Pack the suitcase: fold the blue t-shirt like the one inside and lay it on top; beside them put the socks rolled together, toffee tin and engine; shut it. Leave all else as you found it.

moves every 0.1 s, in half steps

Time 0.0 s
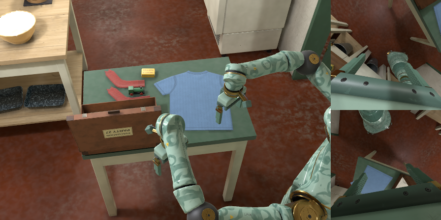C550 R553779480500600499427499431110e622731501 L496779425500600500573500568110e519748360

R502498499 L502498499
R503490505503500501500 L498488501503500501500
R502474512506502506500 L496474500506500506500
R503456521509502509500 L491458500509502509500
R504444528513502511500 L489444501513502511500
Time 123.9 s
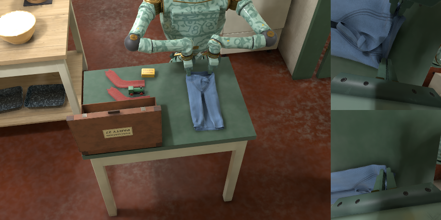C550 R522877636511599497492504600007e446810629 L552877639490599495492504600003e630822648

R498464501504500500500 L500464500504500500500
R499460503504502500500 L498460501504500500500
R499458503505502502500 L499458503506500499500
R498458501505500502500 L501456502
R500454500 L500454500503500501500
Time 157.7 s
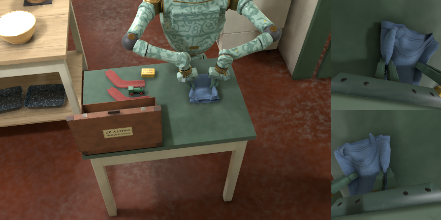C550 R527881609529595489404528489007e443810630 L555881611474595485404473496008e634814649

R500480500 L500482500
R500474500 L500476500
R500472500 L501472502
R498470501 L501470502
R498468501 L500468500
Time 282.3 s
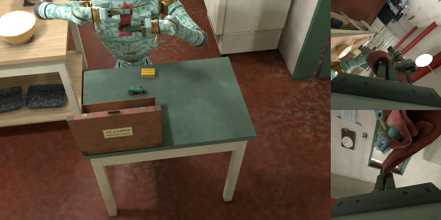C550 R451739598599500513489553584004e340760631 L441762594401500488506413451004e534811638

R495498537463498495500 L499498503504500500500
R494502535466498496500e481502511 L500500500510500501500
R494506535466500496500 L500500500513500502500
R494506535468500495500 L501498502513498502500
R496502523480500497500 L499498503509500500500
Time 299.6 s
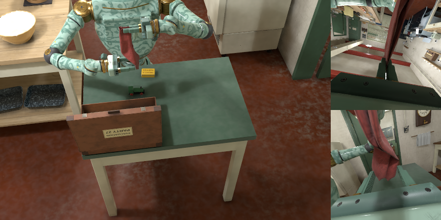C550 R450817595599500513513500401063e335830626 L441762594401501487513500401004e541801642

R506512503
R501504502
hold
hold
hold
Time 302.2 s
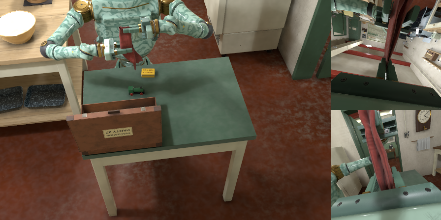C550 R449789595599499513513500401019e335814621 L441762594401501487513500401004e541801642

R506498503
R505504502
R503510501
R501512502
R499516503
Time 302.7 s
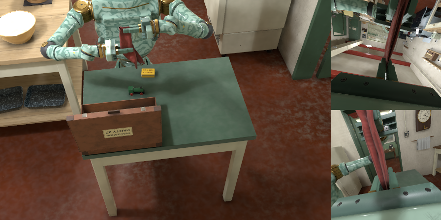C550 R450791595599500513513500401015e336815621 L441762594401501487513500401004e541801642

R499518503
R501520502
R501524502
R501526502
R501528502
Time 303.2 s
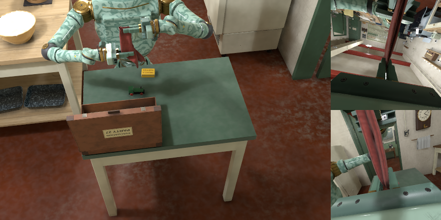C550 R450798595599500513513500401015e336819622 L441762594401501487513500401004e541801642

R503528501
R503528501
R503530501
R504530503
R506530503
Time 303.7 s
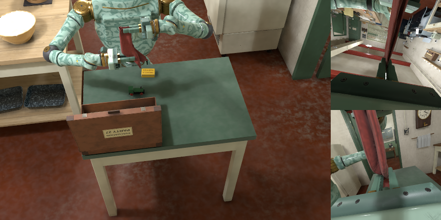C550 R451806595599500513513500401015e336824623 L441762594401501487513500401004e541801642

R508530502
R508530502
R508526502
R505526502
R505524502
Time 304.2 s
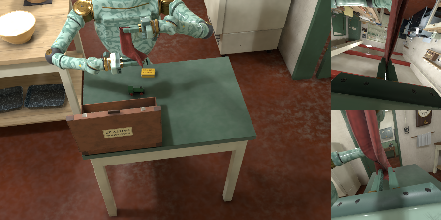C550 R453814595599500513513500401015e338828624 L441762594401501487513500401004e541801642

R504522503
R503518501
R503516501
R503512501
R501506502
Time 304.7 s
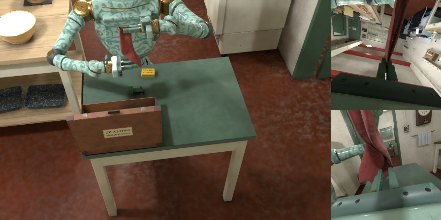C550 R454819595599500513513500401015e339831625 L441762594401501487513500401004e541801642

hold
hold
hold
hold
hold
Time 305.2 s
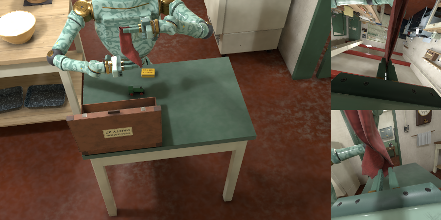C550 R454819595599500513513500401015e339832625 L441762594401501487513500401004e541801642

hold
R501500502
hold
hold
hold
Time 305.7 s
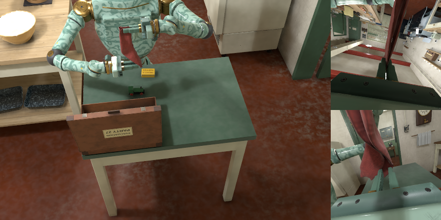C550 R454819596599500513513500401015e339832625 L441762594401501487513500401004e541801642

hold
hold
hold
hold
hold
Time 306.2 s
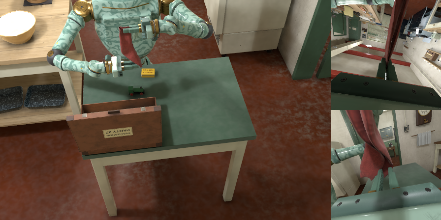C550 R454819596599500513513500401015e339832625 L441762594401501487513500401004e541801642

hold
hold
hold
hold
hold
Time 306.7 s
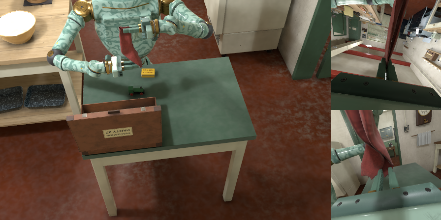C550 R454819596599500513513500401015e339832625 L441762594401501487513500401004e541801642

hold
hold
hold
hold
hold
R493498499 L499500503497500506500
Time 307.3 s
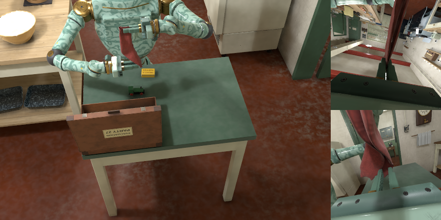C550 R454819596599500513513500401015e339832625 L441762594401500487513500401004e541801642

R486498499500500500503 L499500503492500511500
R484498500 L498500501486500512500
R481498499500500500503 L500498500483500511500
R478500498 L501498502481498511500
R477498499500500500504e483492507 L499498503475498509500
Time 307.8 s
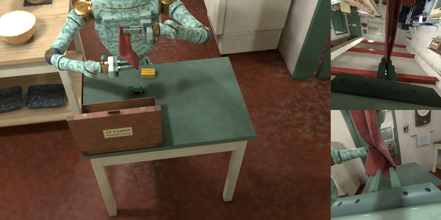C550 R449819595599500513513500401025e336831627 L441762594402488487514487402004e540809641

R477496499 L499498503470496503500
R475496496500500500504 L498500501465496499500
R473496497 L498500501461496496500
R473496497500500500505 L500500500459494495500
R473494497 L499498503455492493500
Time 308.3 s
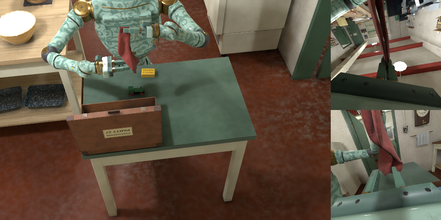C550 R442818594599500513513500401034e331830629 L441762594402486487518454413004e537815640

R473494497500500500505 L499498503453492494500
R471492498 L499498503450494493500
R471492498500498500505 L501500502448494492500
R473492497 L500498500444492494500
R475490496500500500504 L498498501442492493500
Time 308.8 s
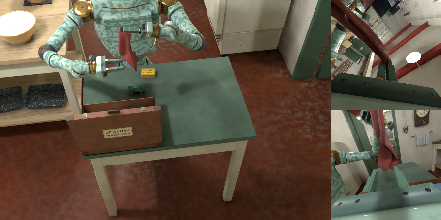C550 R434816593599500513513500401048e327829632 L441762594402486487519417447004e533819639

R472488495 L499500503442492493500
R471486493499500498505 L499500503441492492500
R471482493 L499498503439492493500
R471478493500500500504 L500498500439490493500
R473472492 L500500500436490492500
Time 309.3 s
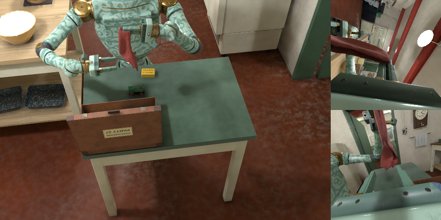C550 R426811590599500513513500401057e323826634 L441762594402486487514401501004e528824637

R475470491498500501504 L499498503436492492500
R476470490 L499498503436492492500
R481470490500500500504 L499498503436490492500
R487468493 L499498503436490492500
R493470495500500500503 L499498503434492493500
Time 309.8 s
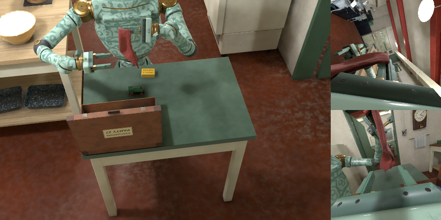C550 R422804588599500513513500401065e322822633 L441762594402486487506415553004e522828636

R495470496 L500500500436492492500
R498472496 L500500500436490492500
R502472499 L499498503436490492500
R502472499500500500504 L499498503439492493500e474512494
R502470499e501482493 L501498502442492493500
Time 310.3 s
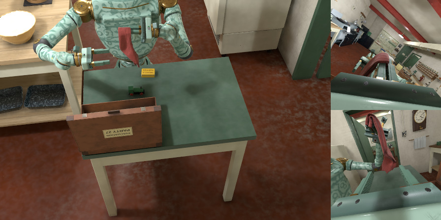C550 R421796587599500513513500401072e322819632 L441762594402485488494464593004e515831634

R501472497 L500500500443492492500
R499472498 L499498503443492492500
R500474500500500500503 L499498503446492493500
R500474500 L499498503449492494500
R500476500 L501498502451492495500
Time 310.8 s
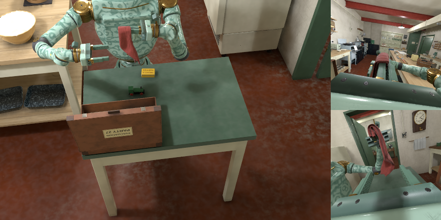C550 R421789586599500513513500401075e323815630 L441762594402486488486514598004e510833634

R500478500 L501498502453492494500
R500480500 L498500501456494495500e478504498
R500482500 L498500501460494494500
R500484500 L499498503466496496500
R501490502 L501498502477498496500
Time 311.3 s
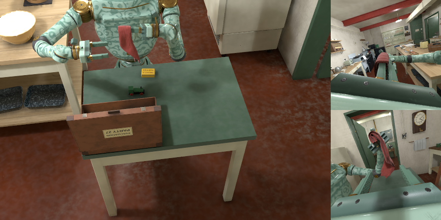C550 R421784586599500513513500401075e324813629 L441762594402486488482549586004e506834633

R501496502
hold
hold
hold
hold
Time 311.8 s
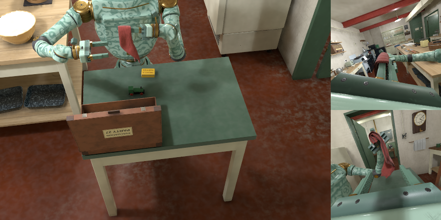C550 R421784586599500513513500401075e324813629 L441762594402486488482550585004e506833633

hold
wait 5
L499498503486498499500
L499498503470494496500
L501500502460494494500
L501500502456494495500e478506498
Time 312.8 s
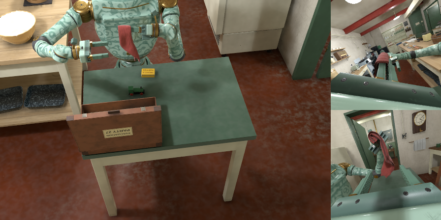C550 R421784586599500513513500401075e324813629 L441762594402486487481565574004e505834633

L501498502451494495500
L498498501447492495500
L498498501443492492500
L499498503439492493500
L501498502436490492500
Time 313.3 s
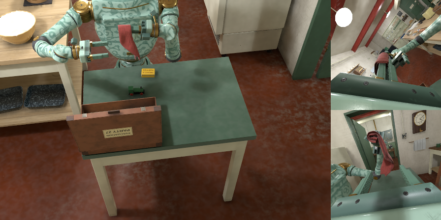C550 R421784586599500513513500401075e324813629 L441762594402486488483593532004e499835633

L501500502434490493500e473502501
L499498503433490491500
L499498503432490492500
L501498502429490491500
L500500500429490491500e472500499
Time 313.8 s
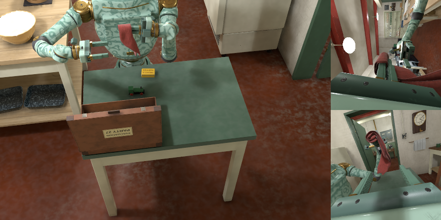C550 R421784586599500513513500401075e324813629 L441762594402486487490595469004e493835633

L500498500431490490500
L499498503432490492500
L499498503432490492500
L499500503432492492500e498500501
L501498502434492493500
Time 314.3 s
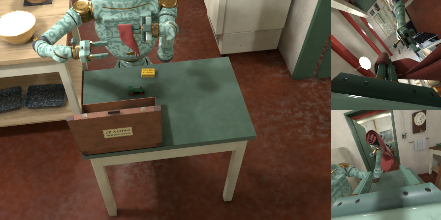C550 R421784586599500513513500401075e324813629 L441762594402486488502557418004e489835633

L501498502439492493500
L501500502442492493500
L498500501443492492500
L498498501449492494500
L501498502453492494500e481496499
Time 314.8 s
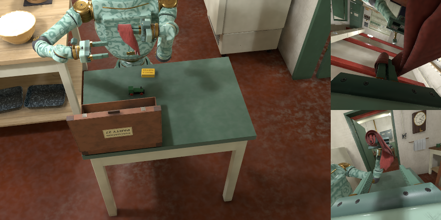C550 R421784586599500513513500401075e324813629 L441762594402486488511508401004e486834633

L502498504459494495500e473494501
L499498503466496496500e442484502
L498498501480498497500e445484503
hold
hold
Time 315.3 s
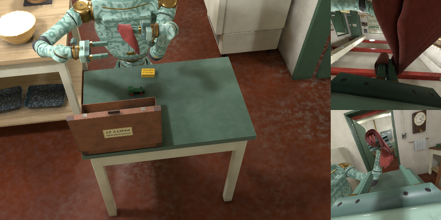C550 R421784586599500513513500401075e324813629 L441762594402486488515483403004e476832633

hold
hold
hold
hold
hold
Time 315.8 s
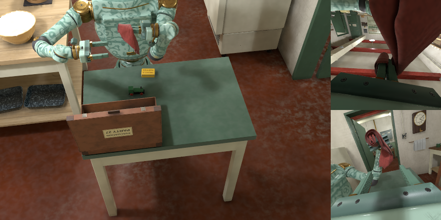C550 R421784586599500513513500401075e324813629 L441762594402486488515483403004e476832633

hold
hold
hold
hold
hold
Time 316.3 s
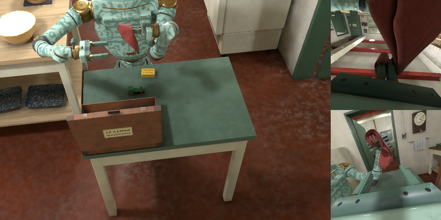C550 R421784586599500513513500401075e324813629 L441762594402486488515483402004e476832633

hold
hold
hold
hold
hold
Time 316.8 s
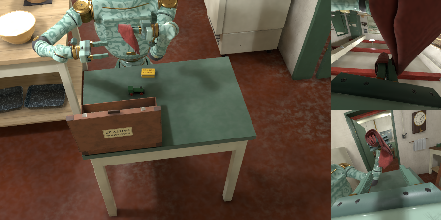C550 R421784586599500513513500401075e324813629 L441762594402486488515483402004e476832633

hold
hold
hold
hold
hold
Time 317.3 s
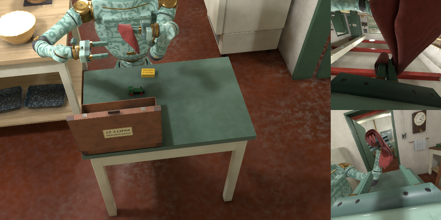C550 R421784586599500513513500401075e324813629 L441762594402486488515483402004e476832633

hold
hold
hold
hold
hold
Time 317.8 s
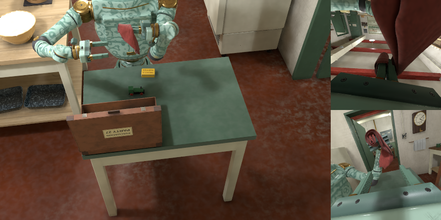C550 R421784586599500513513500401075e324813629 L441762594402486488515483402004e476832633

hold
hold
hold
hold
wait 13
R506500499500496500500
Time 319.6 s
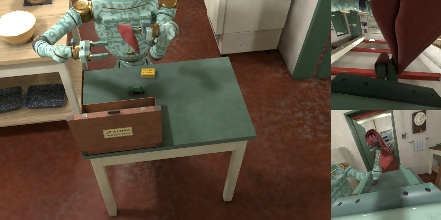C550 R421784586599500513513500401075e324813629 L441762594402486488515483402004e476832633

R511500496500492500500
R516502496500490500500
R518502495500490500500
R521504493500488500500
R523504492500486500500
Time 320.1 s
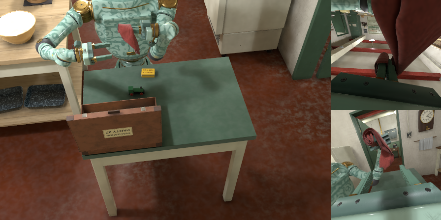C550 R425785584598500521521500402075e330813624 L441762594402486488515483402004e476832633

R525504491500486500500
R523502492500486500500
R521502493500486500500
R521504493500488500500
R518502495500490500500
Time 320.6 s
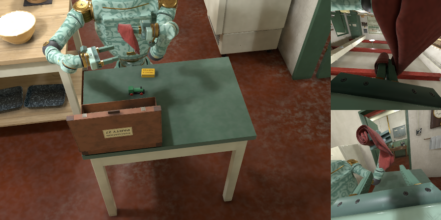C550 R431786581594500535535500406075e341811618 L441762594402486488515483402004e476832633

R514500497500492500500
hold
R503500501
hold
hold
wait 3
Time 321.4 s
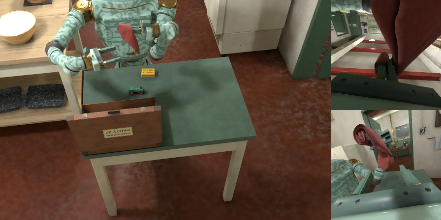C550 R433787581593500538538500407075e344811616 L441762594402486488515483402004e476832633

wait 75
L499496503502500504500
L499494503507500508500e498510505
L501494502511502512500e504516507
L501492502513502516500e507520508
L501492502515504519500e505522509
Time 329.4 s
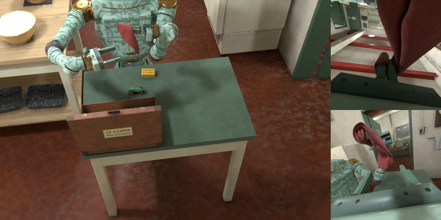C550 R433787581593500538538500407075e344811616 L441761594403479487515492401004e477834634

L499490503516506521500e506522511
L499490503518506520500e506522511
L501490502518506520500e503522510
L501490502519508522500e501522511
L501490502519510522500e502520512
